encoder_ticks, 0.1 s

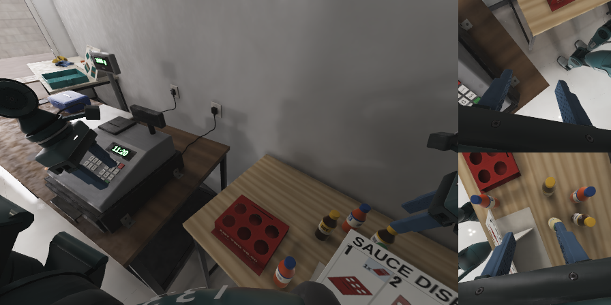R joints 71 61 -58 121 90 -89 -4, 415 -207 310, 16 27 -95, 88 -48 1, 56. L joints 96 115 -87 124 107 -85 -47, 276 429 306, 20 -28 -94, -84 -54 -2, 61. Torso joints 489. Base. Camera 108 33 627, 71 30 -64, 39 -92 0
2851,2742,1385,3421,3072,1035,1999,56,3143,3351,1063,3464,3266,1085,1516,61,489,0,0,2048

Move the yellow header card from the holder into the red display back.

2840,2818,1401,3367,3101,1005,1859,53,3143,3351,1064,3465,3265,1085,1517,61,489,0,0,2048
